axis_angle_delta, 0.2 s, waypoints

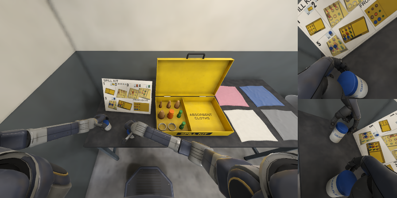R 396 134 70, 0 0 -100, 71 71 0, 74, tips 15 2 124, 24 91 125, 6 92 125, -10 40 66, -21 39 60. L 457 339 70, 0 -1 -100, -100 9 0, 74, tips 15 -2 124, 24 -91 125, 7 -91 126, -10 -40 66, -22 -39 59. Base. Head 0 50. Camera 110 2 788, 64 0 -77, 0 -100 0

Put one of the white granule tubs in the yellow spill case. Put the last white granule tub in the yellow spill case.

right position: 0.0 0.0 0.0; gripper: 5.4; thumb: 0.0 1.2 0.0; index: 0.0 -1.3 0.0; middle: 0.0 -1.2 0.0; ring: 0.0 -0.1 -0.1; little: 0.0 0.1 -0.1
left position: 0.0 0.0 0.0; gripper: 5.4; thumb: 0.0 -1.2 0.0; index: 0.0 1.2 0.0; middle: 0.0 1.2 0.0; ring: 0.0 0.0 0.0; little: 0.0 0.0 0.0
base: 0.0 0.0 0.0
